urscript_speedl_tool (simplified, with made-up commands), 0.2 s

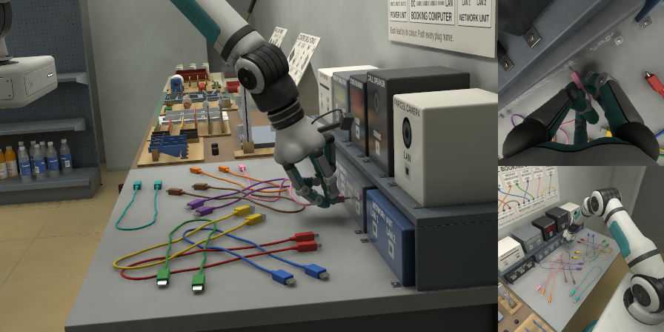R 117 336 1160, 41 91 3, -91 41 -8, 23, tips 0 28 100, 11 -3 147, 9 11 147, -10 12 149, -13 -3 149. Base. Camera 379, -2 23 97, 100 7 0

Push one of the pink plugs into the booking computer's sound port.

speedl(in_tool([0.001, -0.001, 0.001, 0.00, 0.00, 0.00]), a=5)
rq_move(242)
set_thumb([0.000, 0.000, 0.000])
set_index([-0.016, 0.003, -0.005])
set_middle([-0.017, -0.011, -0.008])
set_ring([-0.001, 0.005, 0.000])
set_little([0.000, 0.000, 0.000])
set_base([0.000, 0.000, 0.00])
